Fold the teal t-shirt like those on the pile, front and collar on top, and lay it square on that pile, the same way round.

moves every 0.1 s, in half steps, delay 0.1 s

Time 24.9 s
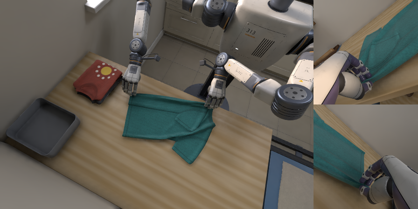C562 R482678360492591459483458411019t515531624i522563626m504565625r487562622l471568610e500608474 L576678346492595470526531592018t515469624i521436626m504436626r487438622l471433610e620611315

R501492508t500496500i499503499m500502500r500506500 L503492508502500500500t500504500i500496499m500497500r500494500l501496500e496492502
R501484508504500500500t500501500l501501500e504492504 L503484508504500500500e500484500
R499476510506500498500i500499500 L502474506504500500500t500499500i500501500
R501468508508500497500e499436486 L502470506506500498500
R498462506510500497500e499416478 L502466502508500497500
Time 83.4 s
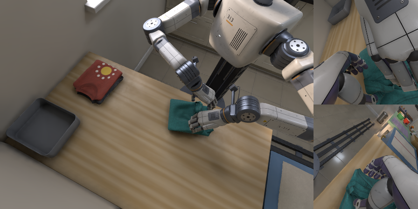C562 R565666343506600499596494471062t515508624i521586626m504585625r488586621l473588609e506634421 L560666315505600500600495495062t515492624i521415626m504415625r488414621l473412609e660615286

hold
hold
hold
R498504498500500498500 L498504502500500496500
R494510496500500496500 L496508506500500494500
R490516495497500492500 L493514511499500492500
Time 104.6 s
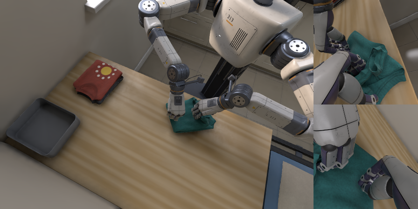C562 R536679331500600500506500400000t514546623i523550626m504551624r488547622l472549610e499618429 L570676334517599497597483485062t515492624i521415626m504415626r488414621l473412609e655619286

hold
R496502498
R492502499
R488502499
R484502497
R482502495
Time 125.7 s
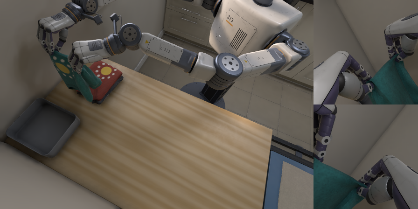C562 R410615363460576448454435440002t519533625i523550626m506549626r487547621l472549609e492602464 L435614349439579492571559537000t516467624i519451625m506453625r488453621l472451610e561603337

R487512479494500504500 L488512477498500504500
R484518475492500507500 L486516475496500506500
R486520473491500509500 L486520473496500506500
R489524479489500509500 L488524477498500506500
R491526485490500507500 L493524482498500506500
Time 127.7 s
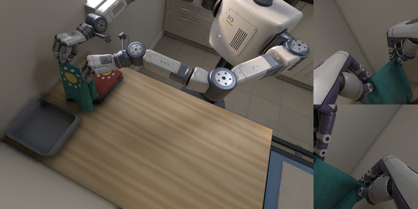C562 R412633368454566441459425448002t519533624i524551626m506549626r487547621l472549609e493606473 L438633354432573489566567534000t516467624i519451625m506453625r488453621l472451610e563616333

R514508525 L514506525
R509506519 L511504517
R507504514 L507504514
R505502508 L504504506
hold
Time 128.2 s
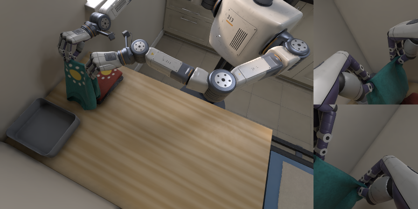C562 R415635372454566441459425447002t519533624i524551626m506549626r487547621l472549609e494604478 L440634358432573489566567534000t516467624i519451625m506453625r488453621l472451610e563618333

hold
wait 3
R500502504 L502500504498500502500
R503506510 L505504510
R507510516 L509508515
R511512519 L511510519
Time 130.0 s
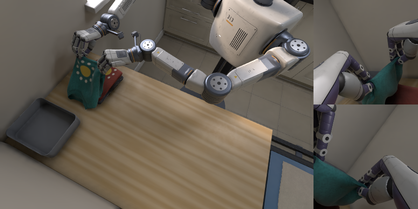C562 R422644386453565440460424449002t519533624i524551626m506549626r487547621l472549609e498608493 L448644372429570487563570532000t516467624i519451625m506453625r488453621l472451610e564626334

R512524523 L514524523500500502500
R514524523 L514524523500500502500
R514526523498500500500 L514524523e499512508
R512526523 L514524523498500502500e499510508
R511526521 L514524523
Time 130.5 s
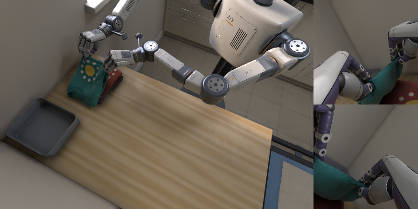C562 R426651392453565440460424449002t519533624i524551626m506549626r487547621l472549609e500611498 L451650378428568487562572532000t516467624i519451625m506453625r488453621l472451610e564630337

R511524521498500502500 L511526521
R511526521 L511526521500500502500
R511528521498500502500 L511528519498500502500
R511526521 L513528521498500502500e505530512
R511528519498498502500 L511526521498500502500e509538513
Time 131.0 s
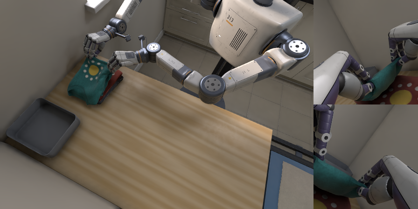C562 R429657398452563439461423450002t519533624i524551626m506549626r487547621l472549609e502614502 L454657383427567486561573531000t516467624i519451625m506453625r488453621l472451610e564635340

R509526517 L511524519
R507522516498500502500 L509520513500500502500
R507516512 L507518510500500502500
R505512508498500500500 L505512508
hold
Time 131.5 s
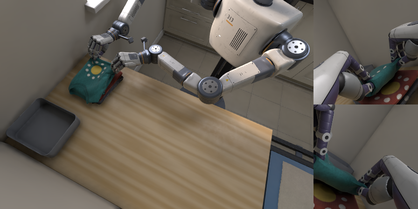C562 R431663402452562438463421451002t519533624i524551626m506549626r487547621l472549609e503615504 L456662387426565485559574531000t516467624i519451625m506453625r488453621l472451610e565641342

L502502502
R498500500
hold
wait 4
R502502504 L502502504498500502500
R502504506 L504506506
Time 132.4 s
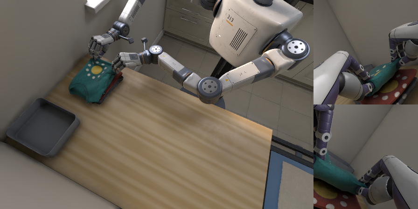C562 R431663402452562437462421451002t519533624i524551626m506549626r487547621l472549609e503616504 L457663388425565485559575531000t516467624i519451625m506453625r488453621l472451610e565641343

R505506510498500502500 L509510509498498502500
R505510512498498502500 L511512511498496504500e505522514
R505514516498498502500 L511516513498494504500e507532520
R505516516498498502500 L509518511498494504500e507532522
R503516514498498502500 L509516509496494504500
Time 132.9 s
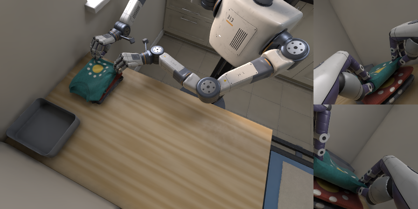C562 R433666405452560436464420452002t519533624i524551626m506549626r487547621l472549609e504617506 L459666390424563481556577532000t516467624i519451625m506453625r488453621l472451610e566647346

R501514510498496502500 L509514507496496506500
R500512506 L506512506498496504500
R500508504 L504510502
R498506504498500500500 L502506502500498500500
hold
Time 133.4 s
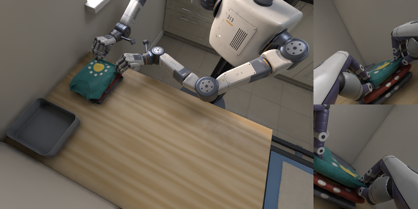C562 R433668406453559434466419452002t519533624i524551626m506549626r487547621l472549609e504618505 L460668391423560478552579532000t516466624i519451625m506453626r488453621l472451610e567649349

L500502500500500500500
R498500500
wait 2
Re507516508
Re513528515
Re515532517
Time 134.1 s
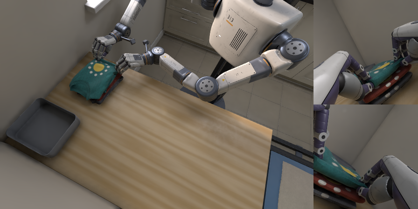C562 R433668406453558434466419453002t519533624i524551626m506549626r487547621l472549609e505620507 L460668391423560478552579532000t516466624i519451625m506453626r488453621l472451610e566649349

Re511530509
Re513528511
Re511528507
Re513530509
Re513530507
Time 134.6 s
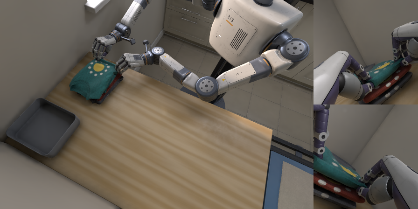C562 R433668406453558434466419452002t519533624i524551626m506549626r487547621l472549609e508628509 L460668392423560478552579532000t516466624i519451625m506453626r488453621l472451610e566649349

Re512532505
Re512528505
Re510526503
Re512530503
Re514532503
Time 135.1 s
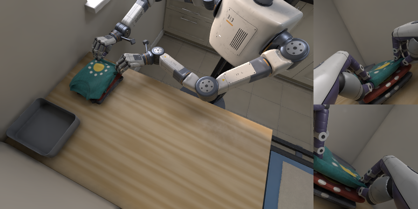C562 R433668406453558434466419452002t519533624i524551626m506549626r487547621l472549609e511635510 L460668392423560478552579532000t516466624i519451625m506452626r488453621l472451610e566649349

Re514532501
Re514530501
Rt499524491i496486494m499494496r500502501l499502500 Lt501479492i500513494m499506496r499497501l500498500
R498500502t498510496i498502500m498506499r499511502l498509501 L502502500t500492497i501499499m498494499r500493500l499491501
R498498504t497494499i500515500m499517499r500521501l498522501 L502500502t499507500i502483501m499484500r499475502l499480501
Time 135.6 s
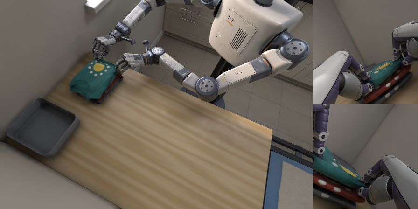C562 R433668406453558434466419453002t518533624i522551626m505549626r487548622l472549609e513640511 L460668392423560478552579532000t516467624i519451625m505452625r487452622l472450610e566649349

R498498504t497487500i499520499m500520499r500522500l500523500 Lt499513501i502478500m499474502r499477500l500478500
R500498502t497484501i499520498m501517499r501516500l502516499 L502498502t499516501i501480499m500479500r500482500
R502498502t499489501i499511499m500510500r501508499 Lt500509501m500489500l502494499
R502500504t499491501m500504500l501503499 L502498504t500507501i500496500m500498499r501498499l501497499
R503502508i500499501r500501499 L502500506
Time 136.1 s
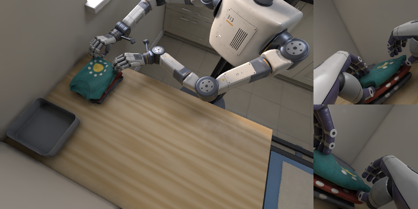C562 R433667407452558434466419453033t515525624i521573625m504572625r488572622l472573609e514640511 L460668392423560478552579532036t515478624i521427625m504427626r487427622l472427610e567649349

R507502512t499493501 L507498512t500499500
R511498515t501500500 L511496515t500499500i500501500l500499500
R513494519502500500500t501503500 L515494519
R512492523502502498500 L519492521502500498500
R514486523504502496500t500502500 L521488521504500494500
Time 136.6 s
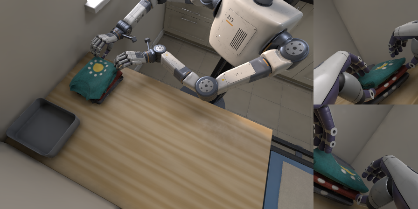C562 R435667411453559435466419452038t515520625i521572626m504573625r487573621l472575609e516637515 L463667395423560478552579532037t515479625i521428625m504427626r487427621l472425609e567650350

R514482523508504493500 L521484519505500492500
R513478515510504493500e520496523 L519478515505500490500
R513476511512504493500e521514515 L517476509505500490500
R510474503511502491500 L514474503507500487500
R508472499513500489500 L512474497507500487500e497484484
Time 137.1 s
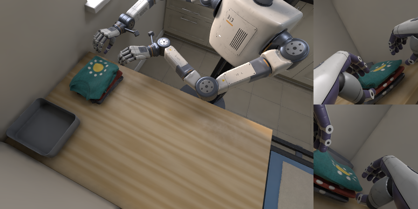C562 R438663415454565440460424448036t515521625i521572626m504573625r487573621l472575609e520637520 L468663399427566481558574535037t515479625i521428625m504427626r487427621l472425609e567649350

R504472498513500489500e509538491 L512472493507502487500e493474480
R504472500515502489500 L510470493507502485500e490462475
R504470500515502489500 L510470495509504485500e488454475
R504466498515502489500 L510468495509504485500e488450475
R504468496513502489500 L509470491507502485500e490452477
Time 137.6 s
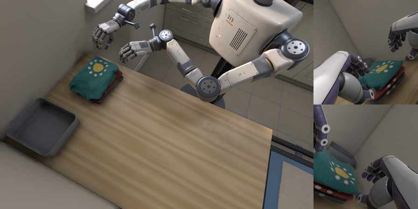C562 R440655416461577450452437439036t515521625i521572626m504573625r487573621l472575609e521642518 L471655399436576488568563539037t515479625i521428625m504427626r487427621l472425609e564639343

R502472496513502491500 L508472493507502487500e491456483
R502476498509500491500 L506476496505502490500e493464486
R502482498508500493500 L506482498505500492500e495472490
R502488500 L504488498e498482494
Le498490498
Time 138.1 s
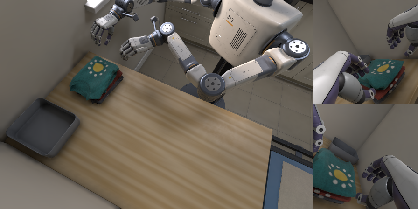C562 R441649415466584458447446434036t515521625i521572626m504573625r487573621l472575609e517640516 L473650397444582493573554541037t515479625i521428625m504427626r487427621l472425609e563631340

hold
hold
hold
Ri500501500
Rt515506500i501512500m500505501r500501500
Rt539525493i502537495m500518503r499513502l499504500
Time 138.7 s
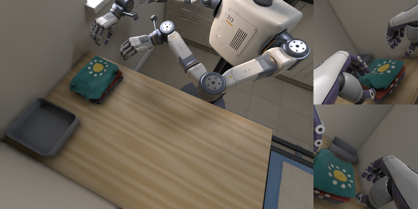C562 R441649415466584458447446434037t515521625i521572626m504573625r487573621l472575609e517640516 L473649397444582493573554542037t515479625i521428625m504427626r487427621l472425609e562631340

Rt551546478i504556483m500553497r497539498l495517497
Rt538561462i504554476m500568482r496556488l491530491
Rt504563454i503533480m500557476r496556476l490537483
Rt492541467m500526483r498535478l493528483
Rt486522483i501507493m500510491
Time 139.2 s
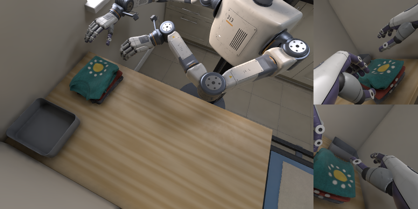C562 R441649415466584458447446434035t568591583i526637604m504645610r483635607l463609598e517640516 L473649397444582493573554542037t515479625i521428625m504427626r487427621l472425609e562631340

Ri501505494m500506494r500505494l499507493
R500500498t495503500m500505496l499505494 Lt500505500i500494500m500495500r500494500l500494500
R501502492502500498500m500503497 L506496494500500498500t500517500i500482500m500484500r500486501l501486500e500488494
R503506484502498498500i500501499 L511490487500500496500t500528499i500472500m500474500r500474501l500479497e501476484
R504510474l500501499 L519484479499500492500t501526499i500473499m500477501r500477501l500481495e502466476
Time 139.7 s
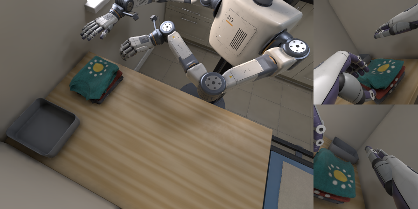C562 R441649415467585459447447434029t556604574i527643597m504653602r483644598l460622586e517640515 L474649397444583493574553542047t515484625i521421626m504422626r487422622l472419610e562630339

R506514466502496500500 L524482472501498490500t500518498m500481499r500484499l499485493e506466470
R505514460502496500500 L532478464501496488500t500508498r500490499e509452461
R507518453504496498500 L535476460501496486500t500503499r500493499e511450461
R509520451504496498500 L537474455499498486500m500498500e515462461
R509520451504494498500 L537476455499498486500e519476461
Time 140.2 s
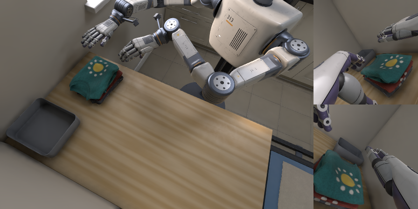C562 R442653406469586459448449431029t555604574i527644597m504653602r483644597l460623585e514645508 L481644389452587492577547543096t515511623i521394624m504395625r487395622l472399604e564620331

R505520456 L537480455501496486500e520486465
R505520458502496498500 L535482456501496486500e520484467
R505522458502496498500 L535484456501498486500
R505522458 L537484453499498488500
R505522458502498500500 L537486453499498488500
